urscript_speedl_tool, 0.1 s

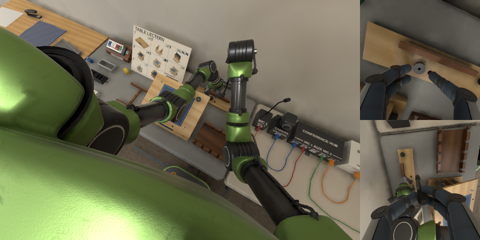R 232 591 465, 0 100 0, -50 0 -87, 6, tips 0 -11 143, 12 12 145, -12 13 146. L 211 850 556, 0 100 0, 97 0 -25, 32, tips 0 25 145, 12 -24 146, -12 -24 147. Base. Camera 1652, 0 91 41, 100 0 0

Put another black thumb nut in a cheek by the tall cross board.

speedl(in_tool([-0.003, -0.003, -0.001, 0.00, 0.00, 0.00]), a=5) # right
rq_move(255) # right
set_thumb([0.000, 0.000, 0.000]) # right
set_index([0.000, 0.000, 0.000]) # right
set_middle([0.000, 0.000, 0.000]) # right
speedl(in_tool([0.006, 0.003, 0.052, 0.00, -0.01, 0.04]), a=5) # left
rq_move(190) # left
set_thumb([0.000, 0.000, 0.000]) # left
set_index([0.000, 0.000, 0.000]) # left
set_middle([0.000, 0.000, 0.000]) # left
set_base([0.000, 0.000, 0.00])
